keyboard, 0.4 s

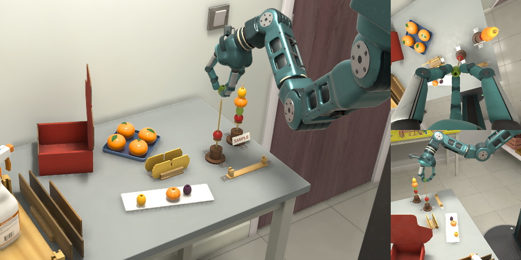R 133 817 1505, -15 97 17, 93 20 -31, 17, tips 0 -17 152, 14 8 153, -14 8 152. Camera 1047, 4 54 84, 100 -7 0

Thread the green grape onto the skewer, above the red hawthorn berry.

> f10 x15
